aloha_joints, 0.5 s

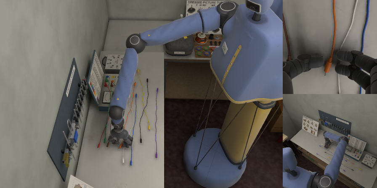R joints 80 6 -114 68 -63 0 -2, 824 71 809, -1 0 -100, -92 39 1, 22, tips 0 -23 158, 15 22 160, -15 22 160. Torso joints 866. Base. Camera 898 1048 2503, -14 -62 -77, -97 24 -2
[1.404, 0.098, -1.995, 1.189, -1.100, 0.005, -0.043, 0.15, 0.000, -0.023, 0.158, 0.015, 0.022, 0.160, -0.015, 0.022, 0.160, 0.866, 0.000, 0.000, 0.000]

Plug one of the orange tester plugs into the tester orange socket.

[1.424, 0.108, -1.981, 1.218, -1.119, 0.006, -0.030, 0.15, 0.000, -0.023, 0.158, 0.015, 0.022, 0.160, -0.015, 0.021, 0.160, 0.866, 0.000, 0.000, 0.000]
